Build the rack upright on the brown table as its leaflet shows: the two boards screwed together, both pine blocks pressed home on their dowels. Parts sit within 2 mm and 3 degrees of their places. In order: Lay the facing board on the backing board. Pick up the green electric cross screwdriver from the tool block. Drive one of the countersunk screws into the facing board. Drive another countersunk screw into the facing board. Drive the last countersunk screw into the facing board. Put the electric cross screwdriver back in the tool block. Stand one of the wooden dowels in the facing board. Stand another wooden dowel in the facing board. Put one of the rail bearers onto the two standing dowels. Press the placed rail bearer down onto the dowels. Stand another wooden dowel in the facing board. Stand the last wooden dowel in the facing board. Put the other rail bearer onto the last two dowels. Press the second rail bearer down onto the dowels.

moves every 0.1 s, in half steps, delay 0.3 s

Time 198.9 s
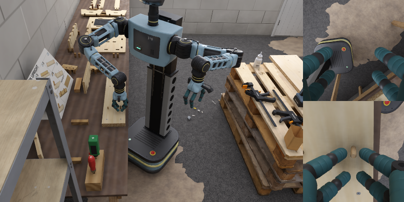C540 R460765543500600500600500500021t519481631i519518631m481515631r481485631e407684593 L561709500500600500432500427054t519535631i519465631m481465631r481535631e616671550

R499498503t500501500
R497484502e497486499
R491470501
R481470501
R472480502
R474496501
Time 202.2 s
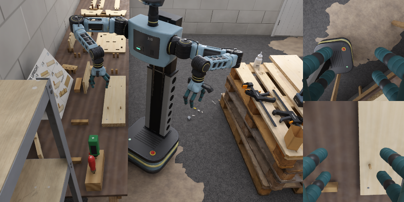C540 R423738570500600499600500505068t519458631i519543631m481542632r481459631e387670637 L561709500500600500432500427054t519535631i519465631m481465631r481535631e616672550

R395504592503496501500
R395506592503496501500
R394508590501496502500
R394510590501496502500
R396512589501494502500
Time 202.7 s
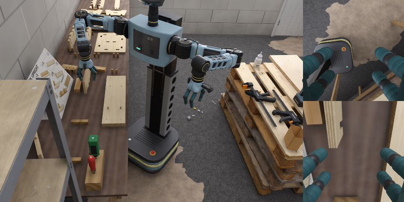C540 R400739589501600499600499508068t519458631i519543631m481542632r481459631e391673665 L561708500500600500432500427054t519535631i519465631m481465631r481535631e616672550

R403514584
R420512570
R441508553501498502500
R466504531
hold
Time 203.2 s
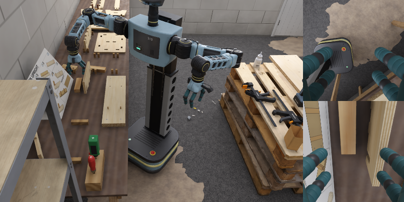C540 R379741607501600499599499511068t519458631i519543631m481542632r481459631e399675680 L561708500500600500432500427054t519535631i519465631m481465631r481535631e616672550

hold
R499500503501500502500
hold
Rt500508500i500509500m500510500r500507500
Rt500521500i500510500m500511499r500513500
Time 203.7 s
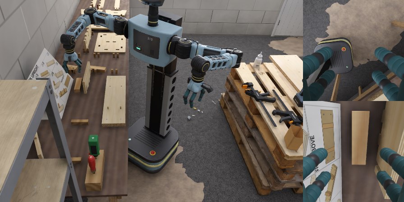C540 R375742611500600500599500512068t519458631i519543631m481542632r481459631e400675682 L561708500500600500432500427054t519535631i519465631m481465631r481535631e616672550

Rt500518501i500510499m500511499r500511501
Rt500517501i500508500m500508500r500509502
Rt500516499i500505500m500505500r500509501
Rr500510500
Rr500511500
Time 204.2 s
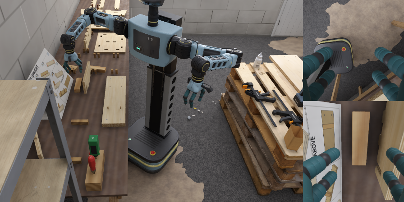C540 R374742611500600500599500512059t519478632i519553631m481554631r481470632e400675682 L561708500500600500432500427054t519535631i519465631m481465631r481535631e616672550

Rr500511499
Rr500511499
Rr500509499
Rr500506499
hold
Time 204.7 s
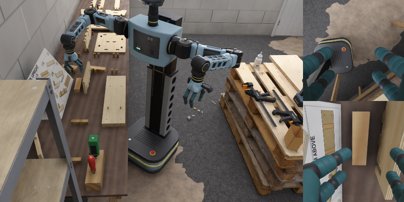C540 R374742611500600500599500512049t519490631i519556631m481556631r481486632e400675682 L561708500500600500432500427054t519535631i519465631m481465631r481535631e616672550

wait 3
R503500501
hold
hold
R503498501
hold
hold
R496516501500502500500
R491534501
R491548501501504502500
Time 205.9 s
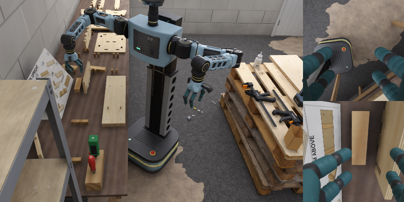C540 R375742610500600500599500512049t519490631i519556631m481556631r481490631e400675682 L561708500500600500432500427054t519535631i519465631m481465631r481535631e616672550

R493552500
R498554501
R501554502
R501554502
R501554502
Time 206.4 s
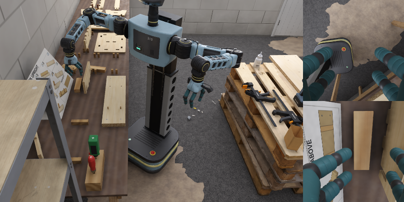C540 R373750610500600501600500510049t519490631i519556631m481556631r481490631e398676679 L561708500500600500432500427054t519535631i519465631m481465631r481535631e616672550

R501550502
R502546503
R501528502
R501514502
hold
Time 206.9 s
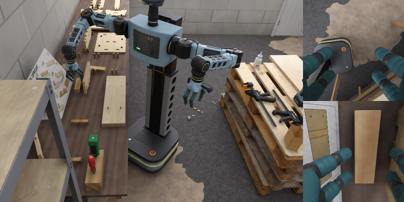C540 R373762610500600501600500510049t519490631i519556631m481556631r481490631e396677676 L561708500500600500432500427054t519535631i519465631m481465631r481535631e616672550

hold
hold
R501512502
R499528503
R499538503
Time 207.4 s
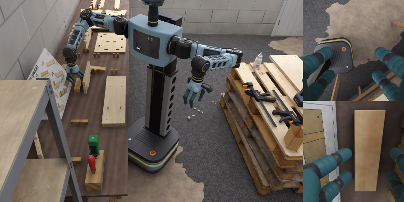C540 R373765610499600501600501510049t519490631i519556631m481556631r481490631e396677675 L561708500500600500432500427054t519535631i519465631m481465631r481535631e616672550

R499538503
R499524503
R501512502
hold
hold
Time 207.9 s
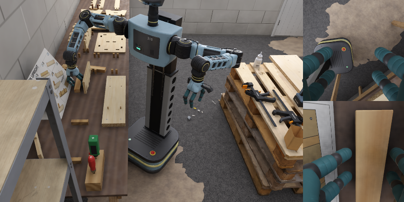C540 R373772610500600501600500510049t519490631i519556631m481556631r481490631e394678672 L561708500500600500432500427054t519535631i519465631m481465631r481535631e616672550

Rt500507498i500493500m500494500r500509496
Rt500512495i500491501m500492501r500511495
Ri500492500m500492500r500510494
Rt500507496i500492499m500493499r500507495
Rt499508495i500491500m500492500r500507495
Rt499511493r500509493
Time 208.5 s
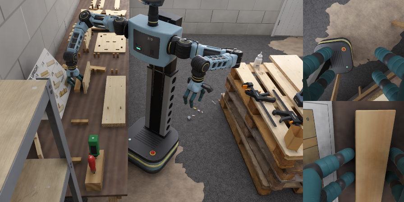C540 R373772610499600501600501510037t519498628i519551631m481551632r481497628e394678672 L561708500500600500432500427054t519535631i519465631m481465631r481535631e616672550

Rt499513492r500511493
Rt499514491r500513491
Rt500514491r500513491
Rt500513492m500489501r500513490
hold
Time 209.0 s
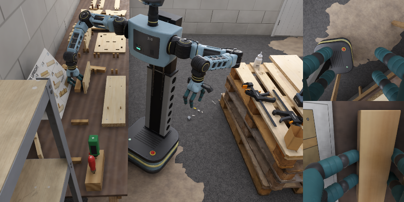C540 R373772610499600501600501510035t518502625i519553630m481553630r481501624e394678672 L561708500500600500432500427054t519535631i519465631m481465631r481535631e616672550

hold
R498482501
R496464501
R494448502
R494442502
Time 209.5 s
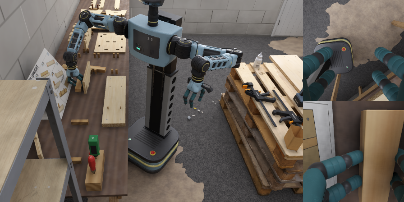C540 R373772610499600501600501510035t518506624i519557629m481557629r481505622e394678673 L561708500500600500432500427054t519535631i519465631m481465631r481535631e616672550

R494430502
R494416499
R496402501
R497394499
R504394495
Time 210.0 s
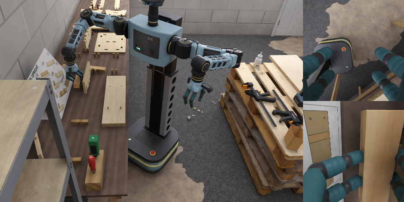C540 R371760610499600500600501510035t518506624i519557629m481557629r481505622e397676677 L561708500500600500432500427054t519535631i519465631m481465631r481535631e616672550

R514400488502496499500
R532426473502482499500
R552454459503468498500
R570480447503458498500
R580494440503456498500
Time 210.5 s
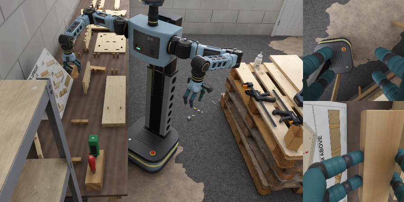C540 R372738609499600501599501511035t518506624i519557629m481557629r481505622e398674680 L561708500500600500432500427054t519535631i519465631m481465631r481535631e616672550

R585502437503456498500
R586502438502454496500
R586502438502454496500e471496433 Le498500501
R586502438501454497500e471494426
R588502437502454499500e473494419
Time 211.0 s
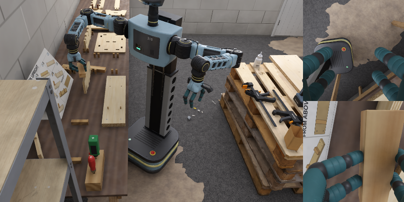C540 R387735597499600503591499541035t518506624i519557629m481557629r481505622e393674670 L561708500500600500432500427054t519535631i519465631m481465631r481535631e616672550

R587504435502456499500e476496412
R586506438503456498500e482498403
R583508438502456496500e487500400
R583514440502454496500e492502401
R580520440501454497500e500504398
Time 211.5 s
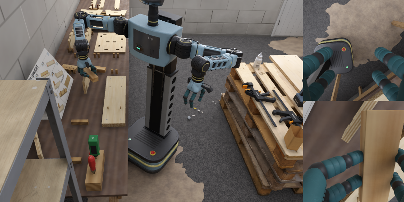C540 R406736582499600505572497569035t518506624i519557629m481557629r481505622e387673651 L561708500500600500432500427054t519535631i519465631m481465631r481535631e616672550

R580528443501454497500e508510399
R578534444501454497500e514512400
R576542445501454497500
R575548446502456499500
R575552446501456497500
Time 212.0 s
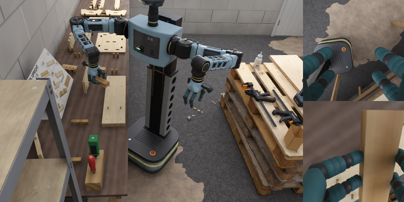C540 R423740569499600507545494589035t518506624i519557629m481557629r481505622e387675629 L561708500500600500432500427054t519535631i519465631m481465631r481535631e616673549

R570554447501456497500
R567554449501456497500
R563552454502460499500
R553542464502468499500
R538530474499476498500
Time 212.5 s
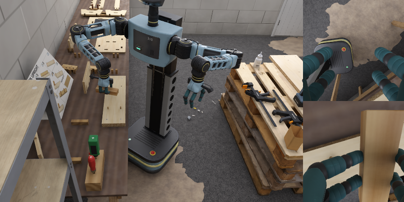C540 R439751557497600509512492599035t518506624i519557629m481557629r481505622e395680608 L561709500500600500432500427054t519535631i519465631m481465631r481535631e616673550

R520516486
hold
hold
hold
R499498503500500500500
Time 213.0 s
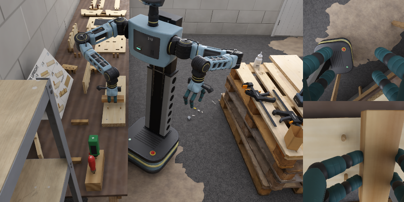C540 R449759550496600509492491599035t518506624i519557629m481557629r481505622e401684600 L561709500500600500432500427054t519535631i519465631m481465631r481535631e616673550

R500498500 L498500504t500499500i500502500m500502500r500498500
R504500485 L481508508500496500500t500495499i500507499m500507499r500493499
R509502467503498501500 L460518513501490502500t500499500i500501500m500501500r500499500
R513502455504498502500 L432532520501484504500
R513504452 L411544525501478504500
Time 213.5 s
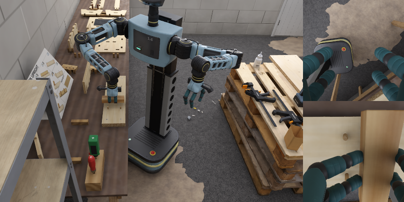C540 R449759549496600509492491599035t518506624i519557629m481557629r481505622e401684599 L561709500500600500432500426051t519534631i519467631m481467631r481534631e616673549

R511506463 L397552530501474504500
R507510478 L390554534502472506500
R503516493 L386554539502472506500
R500518500 L387556544502474506500
R501520502500500500500 L390558549502474506500
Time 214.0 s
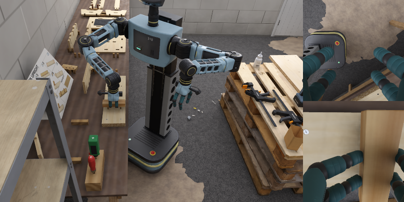C540 R451760540495599511491489599035t518506624i519557629m481557629r481505622e408686592 L542719505498600501445499417051t519534631i519466631m481466631r481534631e611672539

R501520502 L394558554501474509500
R501516502 L397558559501472509500
L401558564501470509500
R499504503 L402558570503470508500
R501498504 L406558575503470508500e405534444
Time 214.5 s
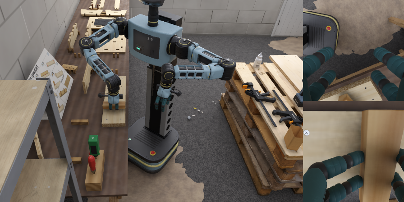C540 R451763539495599511491488599035t518508623i519559629m481558629r481507620e409687592 L519731515494600501463499407052t519534631i519466631m481466631r481534631e598675522

L409558580502470506500e403536448
R501498504 L413556582502472506500e393540457
L415556585502472506500e387546466
L415556585503472508500
L419554583501472509500
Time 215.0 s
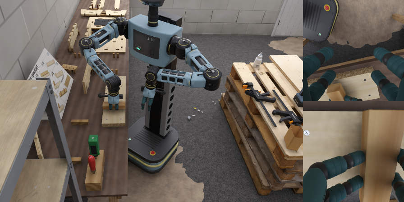C540 R451763539495599511491488599035t518508623i519559629m481558629r481507620e409687592 L499744530490600501484499401052t519534631i519466631m481466631r481534631e577683510

L426550575500476507500
L441538562501480504500
L459528546501486504500
L477514526
hold
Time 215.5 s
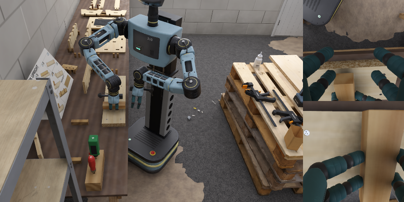C540 R451763539495599511491489599035t518507623i519559629m481558629r481507621e409687592 L482756546486599499503500400052t519534631i519466631m481466631r481534631e554694508

hold
L499500503
hold
Rt500493504i500502501m500502501r500493505
Rt500480507i500499502m500499502r500485508
Rt500480507i500497503m500497503r500485508
Rt500480505i500496503m500496503r500485507
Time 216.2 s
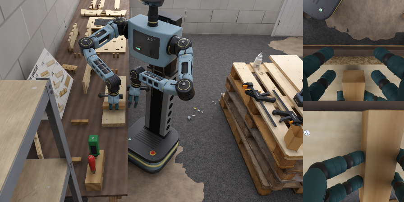C540 R451763539495599511491489599035t518507623i519559629m481558629r481506621e409687592 L479758549485599499507500400052t519534631i519466631m481466631r481534631e551697508

Rt500480502i500498502m500498502r500486504
Rt500481501i500502501m500502501r500488502
Ri500507499m500507499r500489501
R500500500t500494500i500511496m500511497r500489501
Ri500512495m500513495r500488500
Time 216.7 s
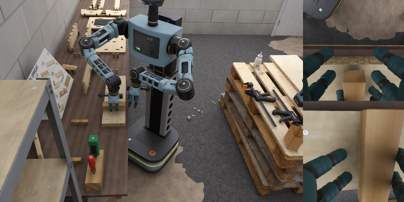C540 R451763540495599511491488599066t518477631i519559631m481559631r481486631e409687592 L479758550485599499507500400052t519534631i519466631m481466631r481534631e551697508

Rt500499500i500505498m500506498r500488500
Rt500498500i500500501m500500501
Ri500497502
Rr500497500
Rt500499500
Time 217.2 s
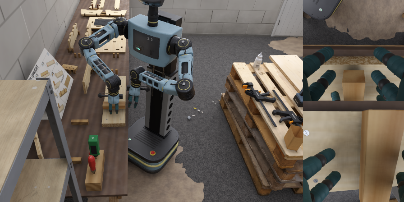C540 R451763539495599511491489599087t518468631i519571628m481571628r481470631e409687592 L479758549485599499507500400052t519534631i519466631m481466631r481534631e551697508

R498500504i500499501
R490498510498500497500m500499500
R479496515494502492500 L498500501
R469494522493502486500 L484508501
R464494525490502482500 L467514501
R462494526491502480500 L454518500
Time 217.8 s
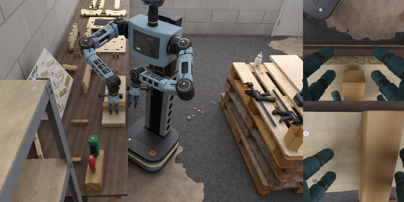C540 R450763540496599510491489599086t518466631i519568630m481568630r481466631e407687594 L479758549485599499507500400052t519534631i519466631m481466631r481534631e551697508

R462494526492504481500 L448516499
R465494524493504483500 L450510498
R470494520494502487500 L453506499
R482496512496502491500 L457502498
L462502497
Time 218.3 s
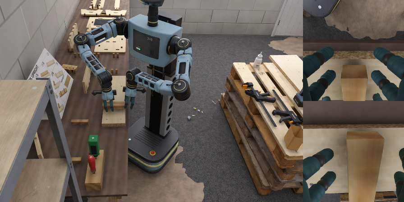C540 R442762545511599503492498600085t518466631i519568630m481568630r481466631e397687606 L470761549485599499507500400052t519534631i519466631m481466631r481534631e543699510

R499500503499500498500 L474500498
hold
hold
hold
hold
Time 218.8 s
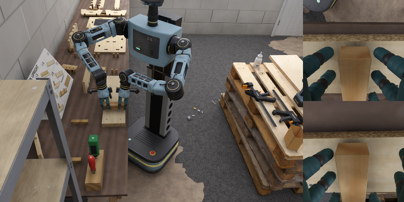C540 R440762547515599501493500600085t518466631i519568630m481568630r481466631e395687611 L462762548485599499507500400052t519534631i519466631m481466631r481534631e536699511

L501500502
hold
hold
L503500501
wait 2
Ri500498500m500496501
Ri500488504m500487504
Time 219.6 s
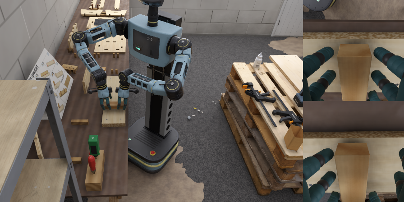C540 R440762547515599501493500600085t518466631i519568630m481568630r481466631e395687611 L462762548485599499507500400052t519534631i519466631m481466631r481534631e537700511

R501498502i500487504m500486504
Ri500487503m500487503
Ri500491502m500490502
Ri500493501m500492501
Ri500493500m500493500
hold
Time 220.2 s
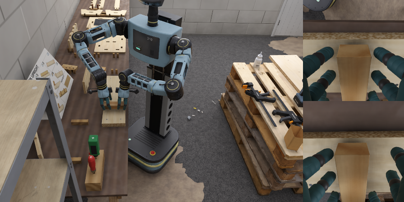C540 R440761547515599501493500600072t518466631i519555634m481553634r481466631e395687611 L462762548485599499507500400052t519534631i519466631m481466631r481534631e537700511

Ri500495500m500495500 L501500502
Ri500495499m500495499
Ri500495499m500495499
Ri500495499m500495499
Ri500494499m500495499
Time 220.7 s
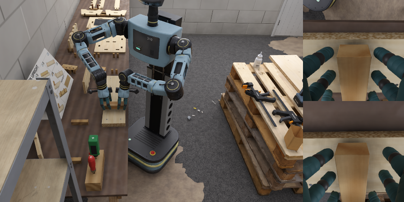C540 R440761547515599501493500600063t518466631i519545634m481544634r481466631e395687611 L462762548485599499507500400052t519534631i519466631m481466631r481534631e537700511

Rt500505500i500505498m500505498r500505500 Lt500495500i500505500m500505500r500495500
Ri500503498m500503498
Rt500505500i500501498m500501498r500505500 Lt500495500i500505500m500505500r500495500
Rt500506500i500499499r500505500 Lt500494500i500505500m500505500r500495500
Rt500506500i500497500m500496500r500505500 Lt500494500i500506500m500506500r500495500
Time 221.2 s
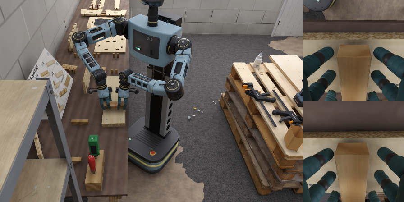C540 R440761547515599501493500600057t518469631i519542633m481541633r481468631e395687611 L462762548485599499507500400048t519532631i519468631m481468631r481532631e537700511

Rt500501500i500496500m500495500r500505500 Lt500494500i500506500m500506500r500494500
Rr500501500 Lt500500499i500501500m500502500r500499500
Ri500496500m500495500 Lt500488496i500518495m500517495r500483495
Ri500496500m500495500 Lt500477491i500534485m500533485r500467486
Ri500495500m500495500 Lt500469486i500543475m500543475r500456476
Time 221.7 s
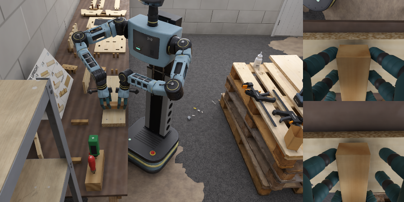C540 R440761546515599501493500600051t518473632i519540632m481538631r481473632e395687611 L462762548485599499507500400037t519526632i519473632m481474632r481527632e537700511

Ri500495500m500495500 Li500542476m500542476
Ri500495500m500495500 Lr500458477
Ri500495500m500494500 Lt500471487
Ri500495500m500494500
Ri500494500m500494500
